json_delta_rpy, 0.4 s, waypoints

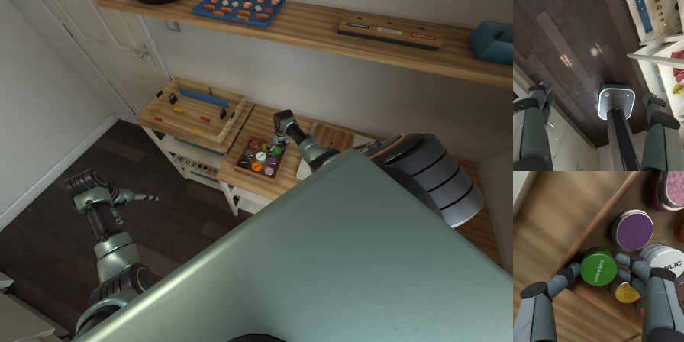R 490 -450 908, 1 0 -100, 20 98 1, 50, tips 0 -34 145, 12 32 146, -12 35 146. L 545 238 1006, 0 0 -100, 0 -100 0, 126, tips 0 75 145, 12 -74 147, -12 -74 147. Base. Camera 108 -38 1684, 39 -28 -88, -58 -82 0

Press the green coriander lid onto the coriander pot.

{"right": {"position": {"x": -23.1, "y": -18.6, "z": 37.2}, "rotation": {"roll": 0.2, "pitch": 0.0, "yaw": -0.1}, "grip": 0.43, "thumb": {"thumb_x": 0.0, "thumb_y": -2.4, "thumb_z": 0.0}, "index": {"index_x": 0.0, "index_y": 2.4, "index_z": 0.0}, "middle": {"middle_x": 0.0, "middle_y": 0.3, "middle_z": 0.0}}, "left": {"position": {"x": -0.1, "y": -0.3, "z": 0.2}}, "base": {"forward": 0.1, "left": 0.0, "turn_left": 0.0}}
